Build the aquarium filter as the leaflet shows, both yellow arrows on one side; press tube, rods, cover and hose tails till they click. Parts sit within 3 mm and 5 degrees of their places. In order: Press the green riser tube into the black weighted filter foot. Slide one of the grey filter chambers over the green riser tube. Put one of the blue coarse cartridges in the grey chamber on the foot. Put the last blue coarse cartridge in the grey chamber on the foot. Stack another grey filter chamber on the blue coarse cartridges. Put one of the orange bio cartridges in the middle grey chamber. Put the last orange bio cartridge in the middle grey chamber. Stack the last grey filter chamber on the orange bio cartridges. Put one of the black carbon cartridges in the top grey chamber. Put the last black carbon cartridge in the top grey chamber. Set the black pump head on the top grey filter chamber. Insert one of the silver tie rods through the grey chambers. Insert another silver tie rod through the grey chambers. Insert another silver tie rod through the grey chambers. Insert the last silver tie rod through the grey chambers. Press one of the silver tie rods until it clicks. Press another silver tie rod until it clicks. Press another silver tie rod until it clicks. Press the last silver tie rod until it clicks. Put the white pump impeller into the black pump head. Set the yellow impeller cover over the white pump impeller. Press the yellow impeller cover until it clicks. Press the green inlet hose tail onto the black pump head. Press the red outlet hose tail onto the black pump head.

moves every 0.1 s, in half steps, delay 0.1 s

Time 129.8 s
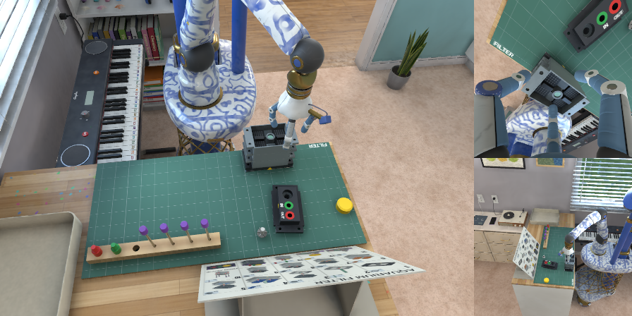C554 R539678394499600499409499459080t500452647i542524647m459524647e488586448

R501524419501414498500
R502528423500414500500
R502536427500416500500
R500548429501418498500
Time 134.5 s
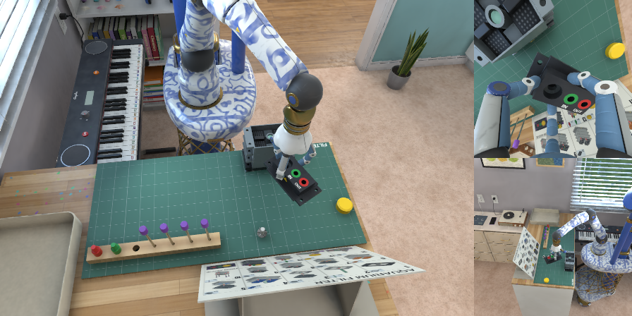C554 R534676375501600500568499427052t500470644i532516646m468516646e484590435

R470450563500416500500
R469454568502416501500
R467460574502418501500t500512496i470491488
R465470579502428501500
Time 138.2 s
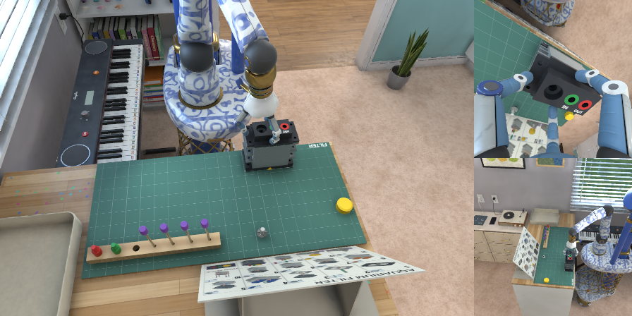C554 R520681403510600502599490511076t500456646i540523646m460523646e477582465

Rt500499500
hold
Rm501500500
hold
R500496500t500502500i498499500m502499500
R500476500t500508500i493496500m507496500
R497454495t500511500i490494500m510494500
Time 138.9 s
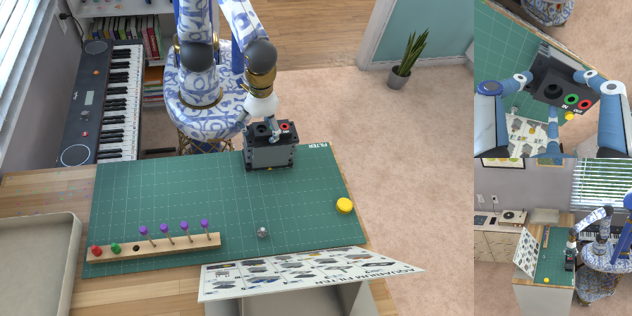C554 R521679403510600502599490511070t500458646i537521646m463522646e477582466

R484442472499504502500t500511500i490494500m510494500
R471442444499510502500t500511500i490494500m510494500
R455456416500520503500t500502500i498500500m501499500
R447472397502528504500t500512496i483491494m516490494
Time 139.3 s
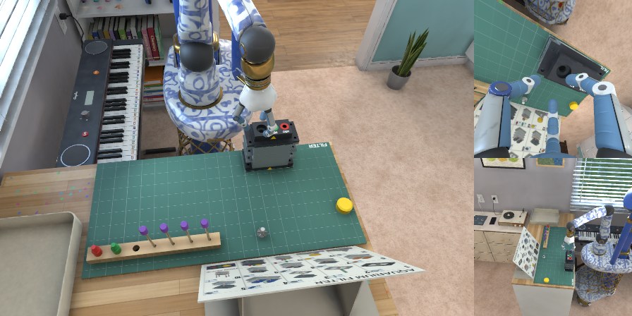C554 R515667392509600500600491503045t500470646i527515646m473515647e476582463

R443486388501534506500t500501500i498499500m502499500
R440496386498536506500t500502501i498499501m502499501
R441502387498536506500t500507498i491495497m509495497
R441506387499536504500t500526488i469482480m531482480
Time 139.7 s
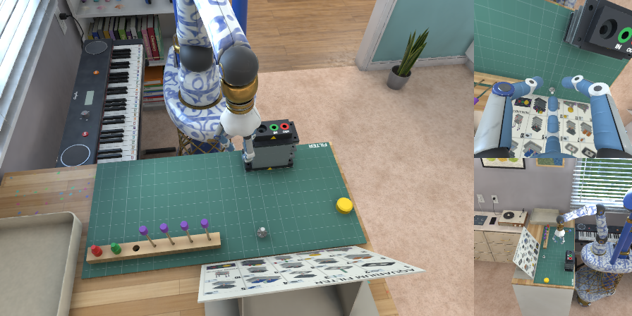C554 R502665368505600500597495478031t500476645i520512645m480511645e474586444

R441510384499536504500t500501500i499499500m502499500
R441514387499536504500t500490505i512507506m488507506
R446522394499528504500i515510508m485510508
R452530406499520504500
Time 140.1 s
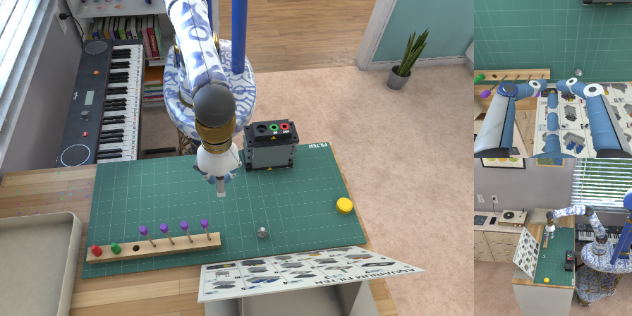C554 R489668344502600501589499455028t500477646i518511645m482510645e472596423

R467534433498512503500
R480534461
R491526483497502500500
R497518495
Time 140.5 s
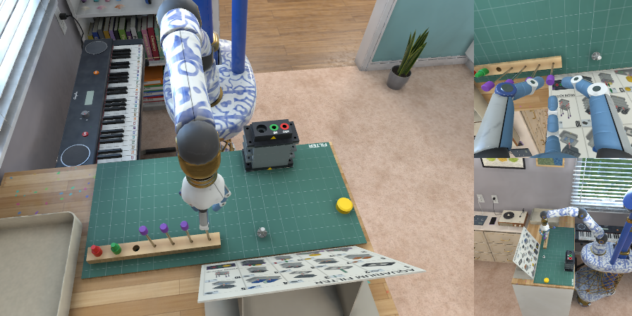C554 R484675334500600500587500450033t500475647i521512646m479512646e471603414

R501510498
R502504501
hold
R500500500
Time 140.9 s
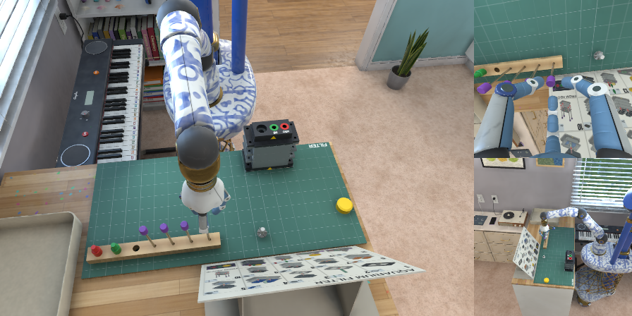C554 R484677334500600500587499450033t500475647i521512646m479512646e471603414

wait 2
R494512495504500495500
R488526493506498489500
R491528493505498491500
R498520499502500497500
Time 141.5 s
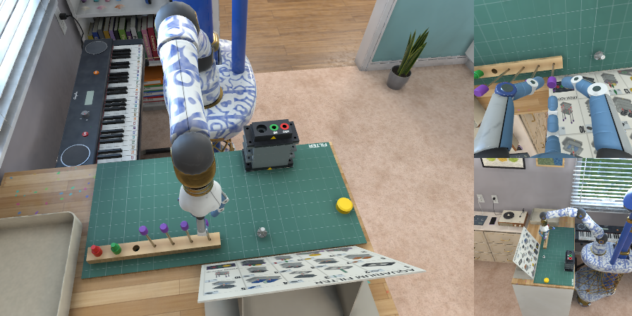C554 R482680333505600502587497450033t500475647i521512646m479512646e469606411

R502516501
R500516500
hold
hold
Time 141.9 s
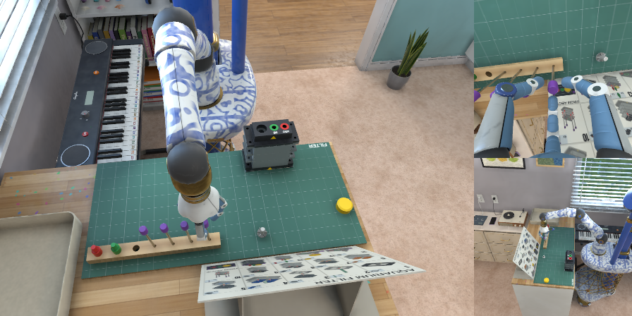C554 R482684333506600503587497450033t500475647i521512646m479512646e468607410

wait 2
Rt500503500i498499500m502499500
Rt500505500i496498500m504498500
Rt500505500
Rt500505500i496498500m504498500
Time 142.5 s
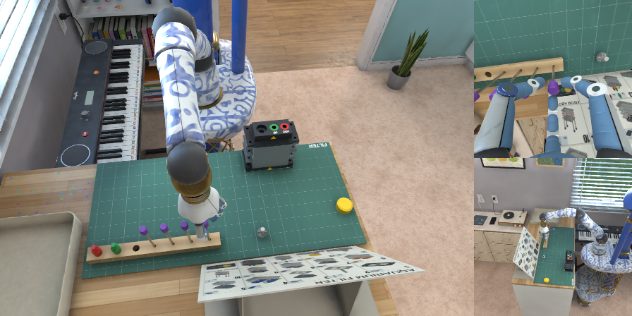C554 R482684333506600503587497450028t500479647i519511646m481511646e468606410

Rt500505500i496498500m504498500
Rt500505500i496498500m504498500
Rt500505500i496498500m504498500
Rt500505500i496497500m504498500
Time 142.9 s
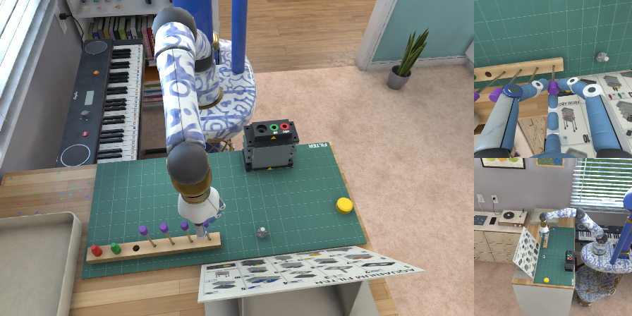C554 R482684333506600503587497450017t500485647i515509646m485509646e468606410

Rt500501500i499499500m501500500
Rt500506497i493495496m508495496
Rt500511494i486491491m515491491
Rt500515492i481489488m519489488
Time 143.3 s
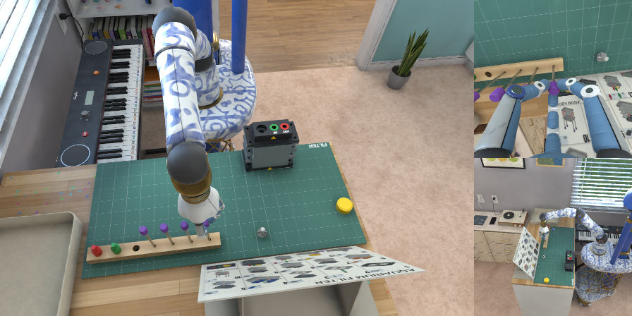C554 R482684333506600503587497450014t500487647i513508646m487508647e468606410

R499496502t500514492i482490489
R499480502m517490489
R500462500
R500452500
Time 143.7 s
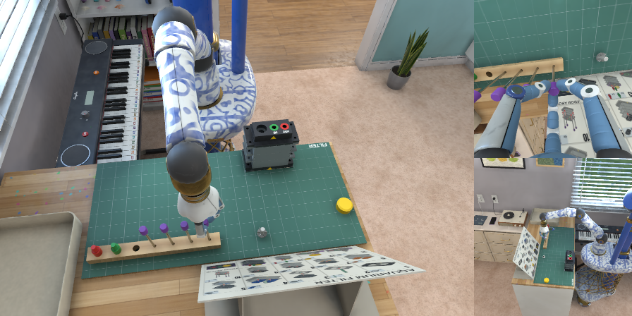C554 R482681333506600503587497450012t500488646i513508646m487507646e469606411

R502444504
R510424516
R522408530
R540410552
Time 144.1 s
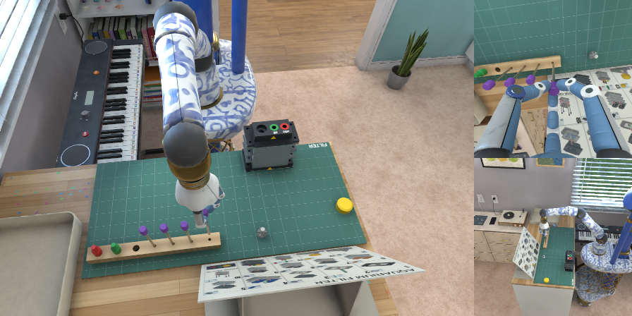C554 R484666335506600503587496450012t500488646i513508646m487507646e470602415

R555422572499502502500
R566438588
R572452596500502503500
R575464598
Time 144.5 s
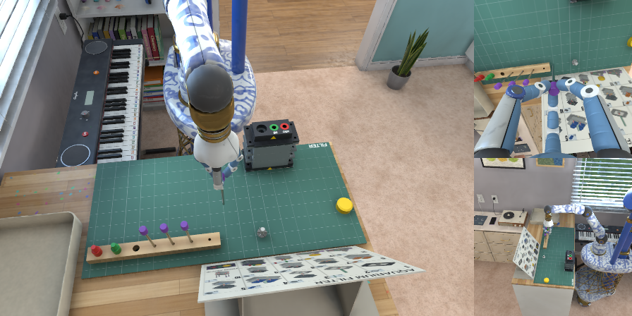C554 R496651351505600501586497449012t500488646i513508646m487507646e474591431

R577472599
R577478602500500503500
R577480602500502503500
R577480602
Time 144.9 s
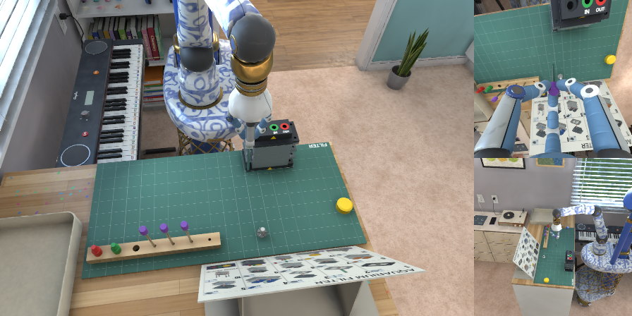C554 R513645373502600501586498449012t500488646i513508646m487507646e478585448

R576480601500502500500
R576482601
R579486601502502501500
R575494595
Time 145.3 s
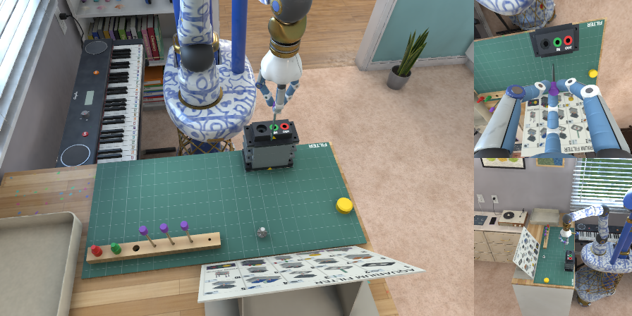C554 R530641395502600500585499447012t500488646i513508646m487507646e479582460

R567504586500500500500
R547516563
R529524538
R513524516
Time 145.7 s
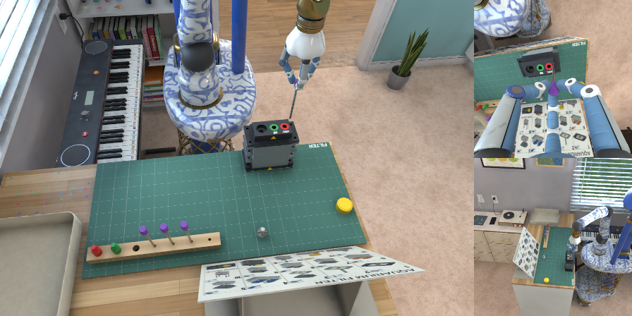C554 R542643411501600500585499447012t500488646i513508646m487507646e479582464

R505518504
R500512500
hold
R498502499
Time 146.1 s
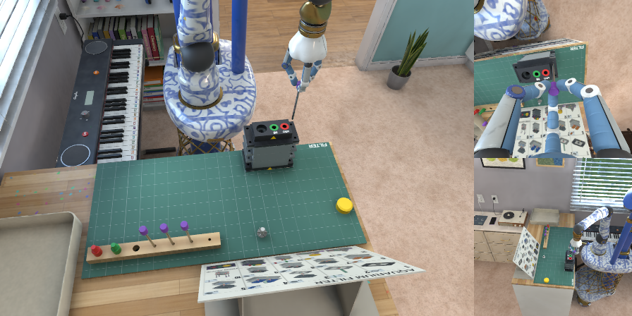C554 R544646412501600500585499447012t500488646i513508646m487507646e480582464

hold
Rt500513493i482491489m518490489
hold
R500502500
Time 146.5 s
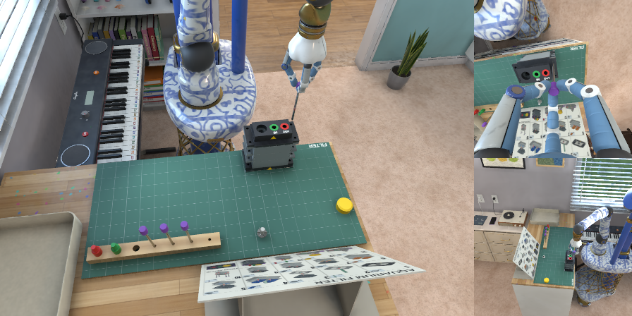C554 R544646412501600500585499447012t500488646i513508646m487507646e479582464

R499514502498500499500
R499528502496500499500
R499528502
R500524500
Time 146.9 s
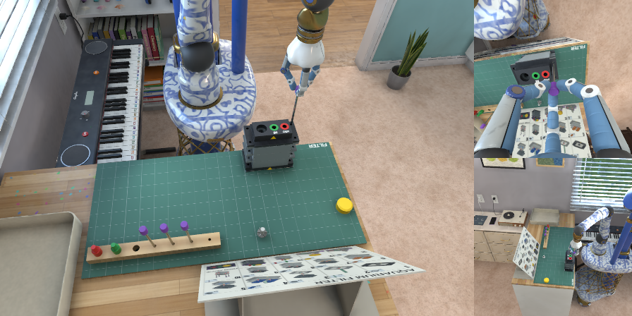C554 R543651413501600498585498447012t500488646i512508646m487507646e479582465

R500514500
hold
hold
hold
R500520500
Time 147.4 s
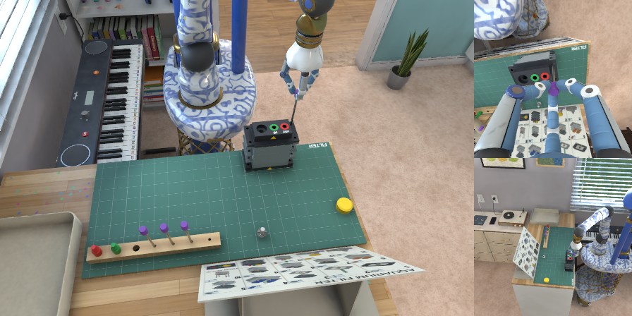C554 R543653413502600498585498447012t500488646i512508646m487507646e479582465

R500542500
R501554498
R501558498
R500560500
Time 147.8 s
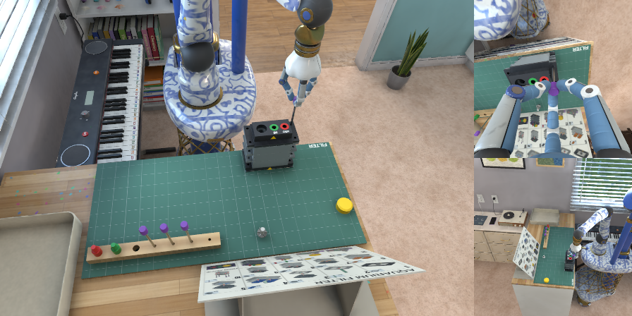C554 R543662413501600498585498447012t500488646i512508646m487507646e480582462

R500558500
R500554500
R500546500
R500536500
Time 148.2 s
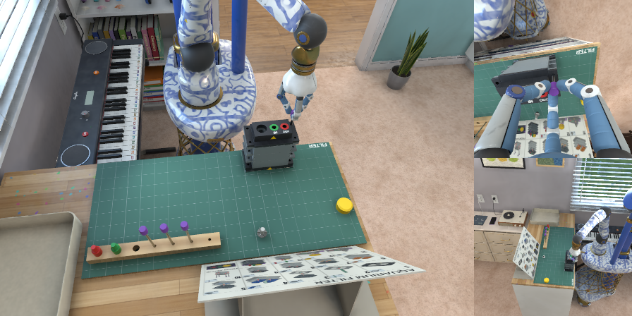C554 R543675413501600498585498447012t500488646i512508646m487507646e482583459

R500526500
R500512500
hold
hold
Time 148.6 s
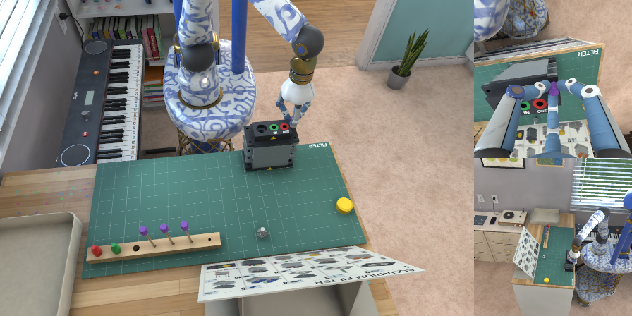C554 R543680413501600498585498447012t500488646i512508646m487507646e482583457

Rt500496499i500500498m500500498
R498500499500498500500t500495499i504502500m496502500
Rt500495499
Rt500494499i504503499m496503499
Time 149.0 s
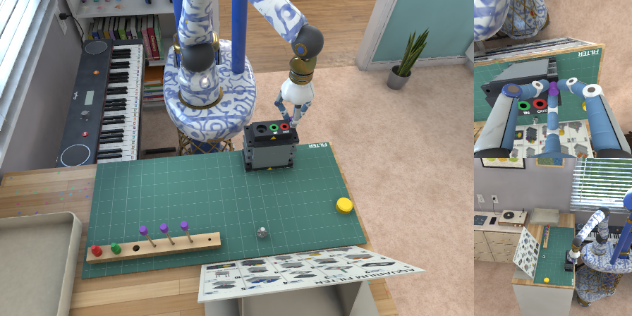C554 R543680413501600498585498448019t500483645i515509646m485509646e482583457

Rt500496500i503502500m496503499
Rt500499501i501501500m495503500
Ri500500501m498501501
Rm500499502
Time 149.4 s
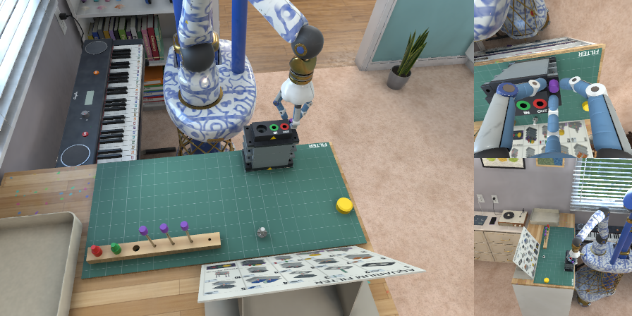C554 R543680413501600498585498448026t500480645i518511645m481512645e482583457

Rm503496501
hold
Rm503495500
R500500500
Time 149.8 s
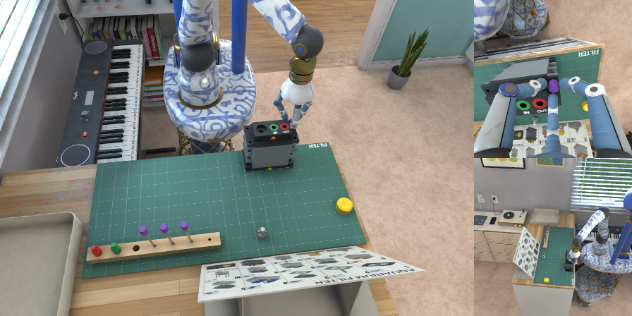C554 R543680413501600498585498448023t500480646i517510646m484509646e482583457

R500496500t500495501i504502501m495504501
R500476500m492506500
R495452496m492506500
R477440477500504500500m497502500
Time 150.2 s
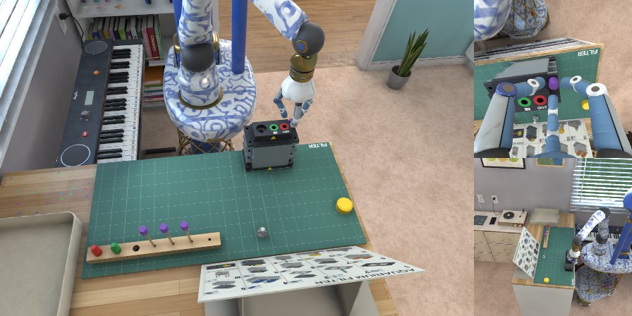C554 R543674412501600498585498448033t500476646i521512647m478513647e481583459

R458440454500506500500t500499500
R439454429502512501500m501499500
R426472413502518501500
R418486404502524501500
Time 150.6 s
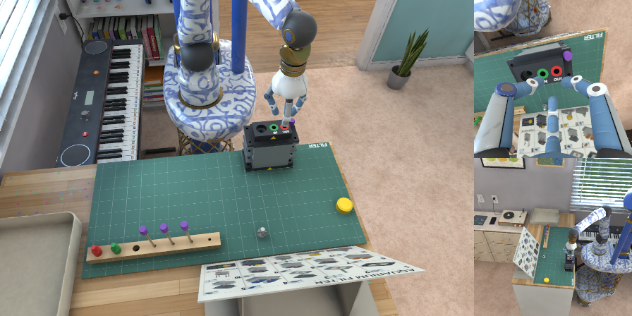C554 R531664398502600499580498440034t500475647i521512647m478513647e479582460

R413496403500528500500
R413502403499530502500
R415506404499530502500
R416508403499530502500
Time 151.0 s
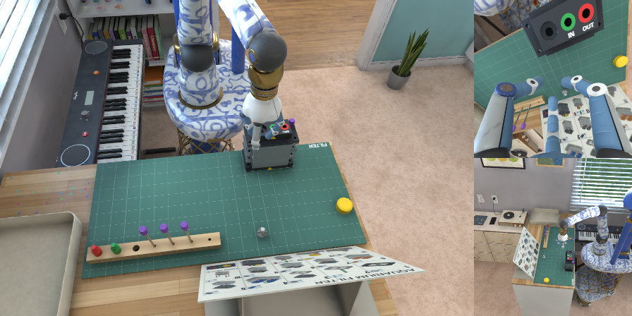C554 R512664377501600499566499425034t500475646i521512647m478513647e477584450

R416506403499532502500e482520432
R415506404500532500500
R413508403500530500500
R418512404499528502500
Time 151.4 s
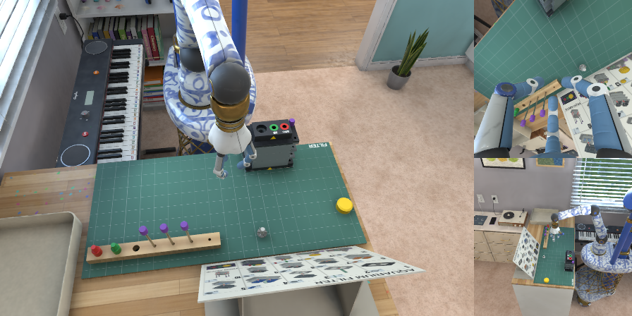C554 R493666356501600500547500411034t500475646i521512647m478513647e473589434

R418514404499526502500
R421520409499520502500
R429528418499514502500
R452534441
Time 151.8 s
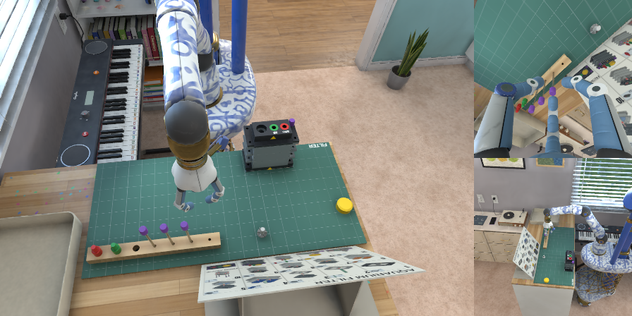C554 R476670337500600501532501405034t500475646i521512647m478513647e469600418

R473534466497502500500
R488526486
R498516496
R503510500
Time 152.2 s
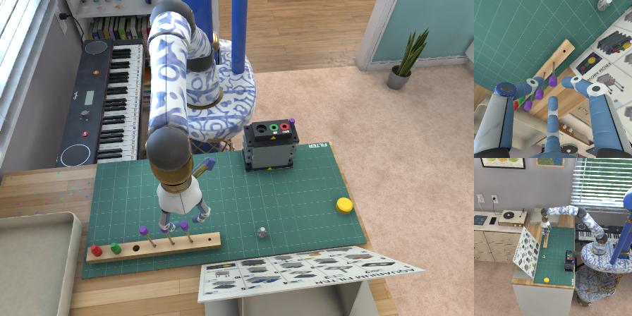C554 R472676333500600500531500405034t500475646i521512647m478513647e467604413

hold
R502502501
hold
R500500500
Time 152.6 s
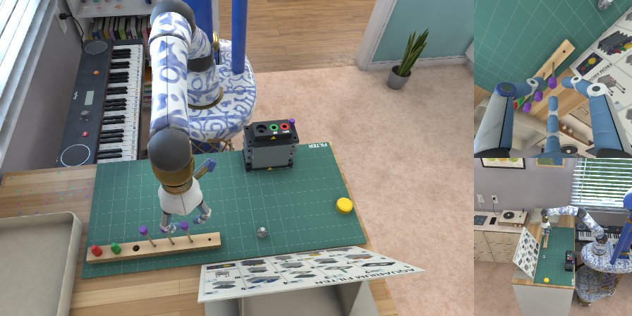C554 R472677333500600500531500405034t500475646i521512647m478513647e468604414

hold
R498502499501500498500
R494512495503500492500
R488524493506500489500
R489526494506500492500
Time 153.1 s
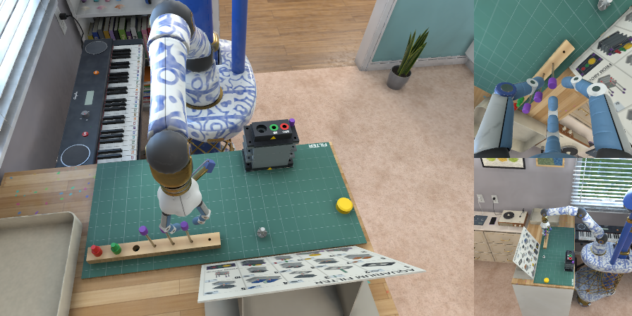C554 R471679332504600502531500405034t500475646i521512647m478513647e466606411

R495522496
R500516500
R500514500
R500508500
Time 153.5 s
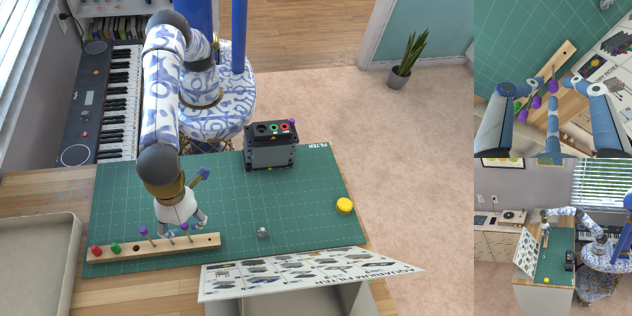C554 R470683331506600504531501405034t500475646i521512647m478513647e465608410

hold
hold
Rt500503500i497498500m502499500
R500500500t500505500i495497500m504498500
Rm504497500
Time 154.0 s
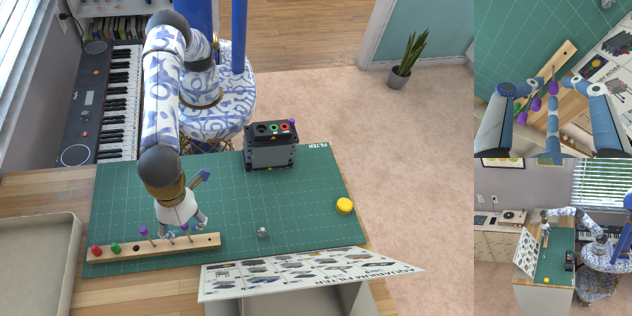C554 R470684331506600504531501405031t500477646i520512647m479512647e465608410

Rt500505500i495497500m504497500
Rt500505500i495497500m504497500
Rt500505500i495497500m505498500
Rt500505500i495497500m505498500
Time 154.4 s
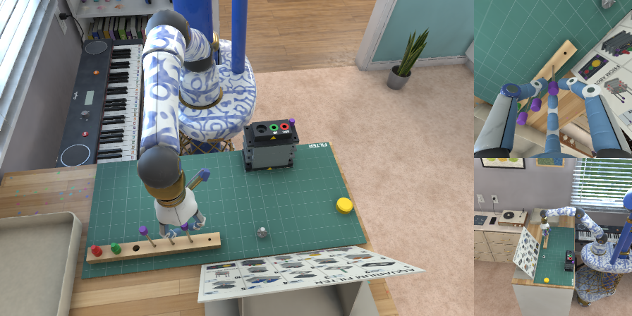C554 R470684331506600504531501405019t500483647i514508647m484509647e465608410

Rt500505500i495497500m505498500
Rt500503498i495497497m505497497
Rt500508495i488493492m512493493
Rt500513492i481489487m518489488
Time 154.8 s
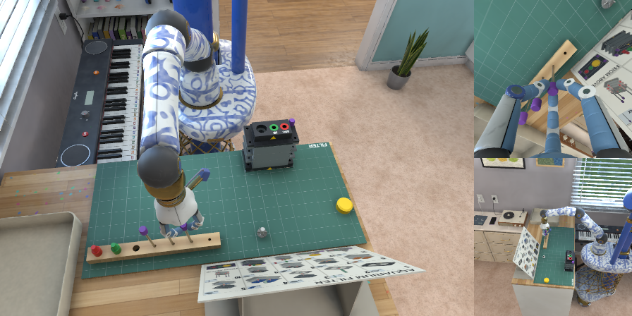C554 R470684331506600503531501405014t500485647i512507647m486508647e465608410

Rt500514492i481489487m519490488
R500496500t500514493
R500480500i482490488m518490489
R499462502
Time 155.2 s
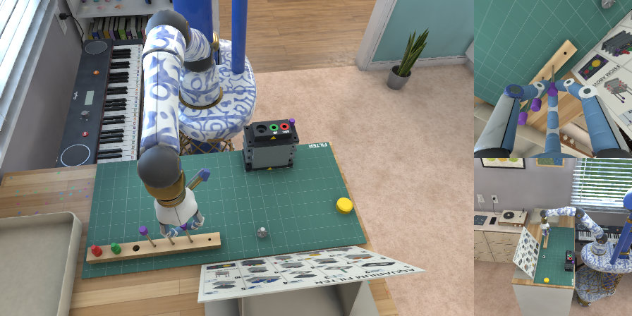C554 R470683331506600504531502405012t500486646i511506646m487508646e465607410

R499450502
R503442502
R513424513500502500500
R527408527
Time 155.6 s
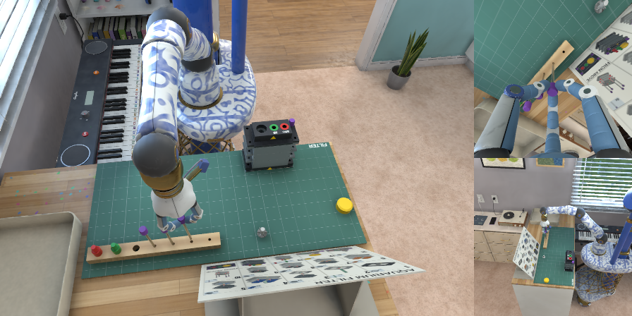C554 R471672332506600503531501405012t500486646i511506646m487507646e466605412

R548408546
R568420562499502502500
R581438575
R588452582500502503500
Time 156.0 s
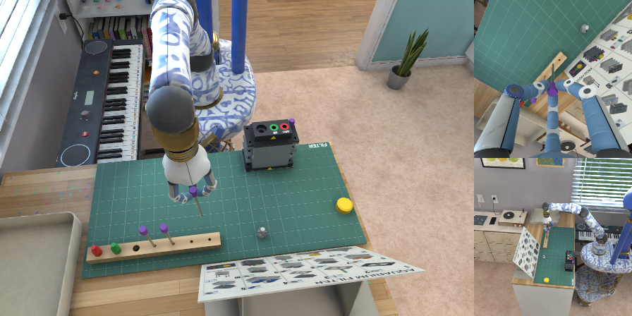C554 R483653342505600502530500405012t500486646i511506646m487507646e471595424

R591464585500504503500
R593472586
R594478587502502501500
R594480587500502503500
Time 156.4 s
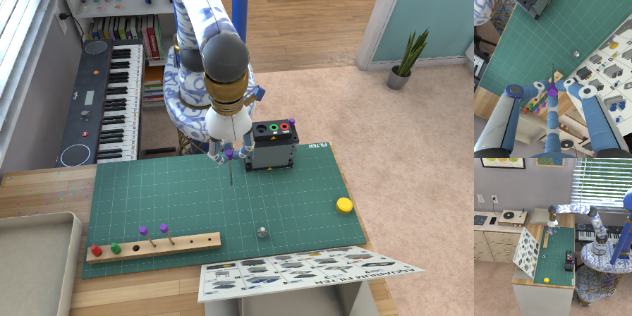C554 R503646361504600501528500404012t500486646i511506646m487507646e477587439

R593478586500502503500
R593478586502502501500
R594482585502504501500
R594486585
